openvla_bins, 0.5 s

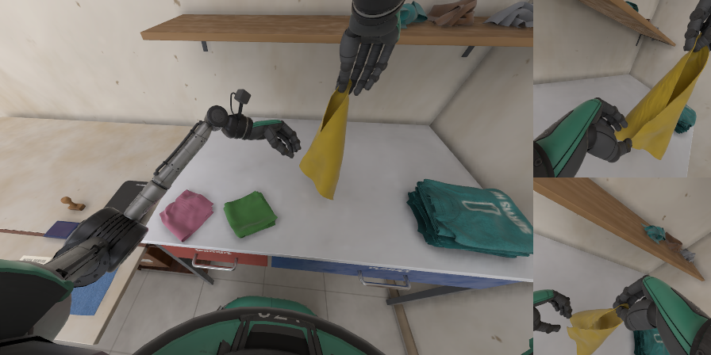R 155 -182 359, 1 63 77, 51 -67 54, 0, tips 17 49 121, 25 54 125, 4 54 126, -12 48 121, -27 50 110. L 75 -77 506, 70 71 13, -55 64 -54, 20, tips 15 -30 124, 21 -64 125, 4 -67 125, -13 -67 122, -28 -69 110. Base. Head 6 46. Camera 1353, -1 -65 -76

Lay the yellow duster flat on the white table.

128 128 128 128 128 128 0 128 128 128 128 128 128 128 128 128 128 128 128 128 128 128 148 152 133 128 128 128 63 127 134 129 128 125 128 128 128 128 128 128 128 128 128 128 128 128 128 128 128
